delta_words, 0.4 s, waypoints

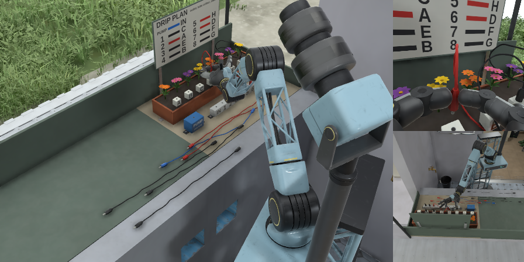R 77 1182 1863, -33 10 94, 94 1 33, 6, tips 0 -20 157, 30 101 174, 0 9 160, -30 95 176. Camera 2276, 0 65 76, 100 0 0

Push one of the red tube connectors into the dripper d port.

R right 1 down 12 near 1 tipaway 0 close 6t500516491i500500500m500473481r500500500
